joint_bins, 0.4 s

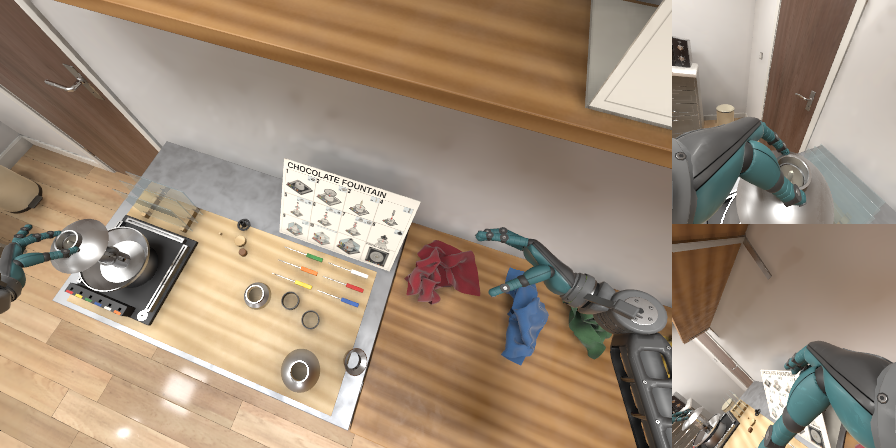R joints -38 37 27 116 117 -56 -4, 357 -309 424, -1 94 -34, 100 1 1, 96, tips 15 -12 123, 21 106 124, 4 106 125, -13 107 122. L joints -32 57 20 75 112 -17 7, 437 690 299, 59 -41 -69, -58 -81 -2, 89, tips 20 -13 128, 23 -81 129, 4 -153 102, -17 -139 103. Torso joints 646. Base. Head 0 68. Camera 217 0 985, 37 0 -93, 0 -100 0

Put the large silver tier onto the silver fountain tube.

128 128 128 128 128 128 128 255 128 128 128 128 128 128 128 128 128 128 128 128 168 101 119 95 127 112 87 198 128 128 128 128 128 128 128 128 128 128 128 128 128 128 128 128 128 128
